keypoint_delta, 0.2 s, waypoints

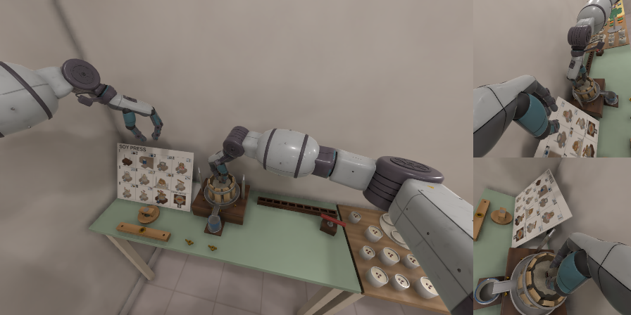R -71 556 550, 9 99 -7, -69 12 71, 7, tips 21 40 152, 23 79 154, 9 56 79. L -340 341 567, 0 100 0, -84 0 -54, 20, tips 22 -38 153, 33 -78 154, 9 -78 155. Base. Head 6 38. Camera 746, 0 62 79, 100 0 0

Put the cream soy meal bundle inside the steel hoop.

R501516500496501505505499495t503520493i504479493m500499501 L500499500496501497504501502t500500500i500499500 B500500500
